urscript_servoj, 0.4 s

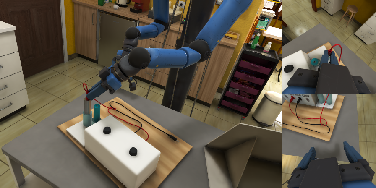R joints 3 -33 128 14 -59 -22, 370 -183 105, 61 18 -78, 28 -96 0, 94. L joints -25 29 70 22 -58 -31, 659 -129 165, 45 -55 -70, -78 -63 0, 10. Torso joints 806. Base. Camera 1123 272 595, -76 -34 -55, -49 86 15
servoj([0.0470, -0.5715, 2.2386, 0.2431, -1.0245, -0.3840]) # right
rq_move(0) # right
servoj([-0.4332, 0.5034, 1.2205, 0.3777, -1.0144, -0.5386]) # left
rq_move(228) # left
set_torso([0.806])
set_base([0.000, 0.000, 0.0000])

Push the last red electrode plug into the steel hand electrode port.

servoj([-0.4340, 0.5071, 1.2140, 0.3735, -1.0198, -0.5357]) # left
rq_move(174) # left
set_base([0.000, 0.000, 0.0001])
